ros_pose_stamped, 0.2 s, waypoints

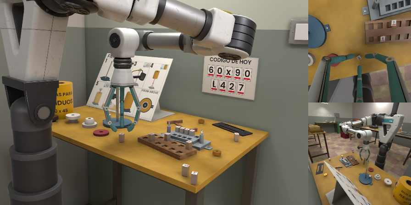R 299 -31 855, 0 0 -100, -64 -77 0, 41, tips 0 -27 200, 23 13 199, -23 13 200. Base. Camera -329 -737 1162, 73 65 -23, 67 -74 3
pose: {position: {x: 0.2988, y: -0.0310, z: 0.8552}, orientation: {x: 0.939, y: -0.343, z: 0.000, w: 0.001}}
gripper: {position: 0.0409}
thumb: {thumb_x: 0.0000, thumb_y: -0.0273, thumb_z: 0.1996}
index: {index_x: 0.0228, index_y: 0.0134, index_z: 0.1995}
middle: {middle_x: -0.0232, middle_y: 0.0133, middle_z: 0.1997}
base: {forward: 0.0000, left: 0.0000, turn_left: 0.000}

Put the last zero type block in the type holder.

pose: {position: {x: 0.2996, y: -0.0310, z: 0.8527}, orientation: {x: 0.939, y: -0.343, z: 0.000, w: 0.000}}
gripper: {position: 0.0412}
thumb: {thumb_x: 0.0000, thumb_y: -0.0274, thumb_z: 0.1996}
index: {index_x: 0.0226, index_y: 0.0134, index_z: 0.1994}
middle: {middle_x: -0.0233, middle_y: 0.0134, middle_z: 0.1996}
